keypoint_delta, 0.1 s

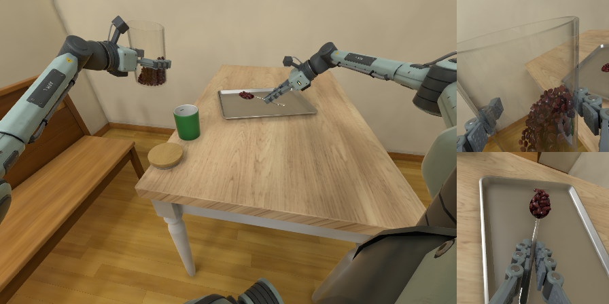R 164 328 729, -64 71 30, 27 -16 95, 8. L -239 167 669, 37 25 89, 89 19 -42, 96. Camera 386, 0 64 77, 100 0 0

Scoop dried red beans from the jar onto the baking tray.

R497493509515511504509509496 L497496501493495502511509494
